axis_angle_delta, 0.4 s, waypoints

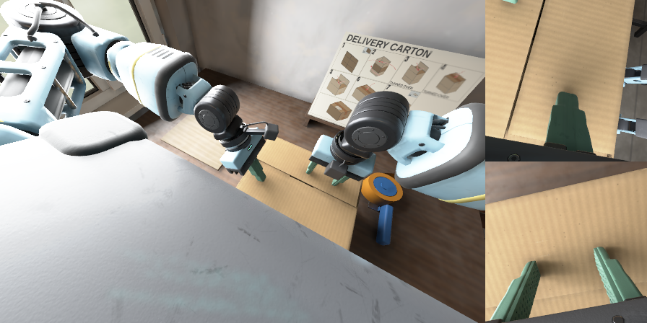R 432 -46 187, 9 0 -100, 1 -100 0, 60. L 344 97 186, 1 -53 -85, -100 -1 -1, 0. Base. Head 31 57. Camera 145 35 574, 46 28 -84, 51 -86 0

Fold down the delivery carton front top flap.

right position: 0.3 -0.2 3.0; gripper: 7.0
left position: -0.3 0.1 2.5; rotation: 0.67 0.74 -0.03 0.6; gripper: 0.0
base: 0.0 0.0 0.0
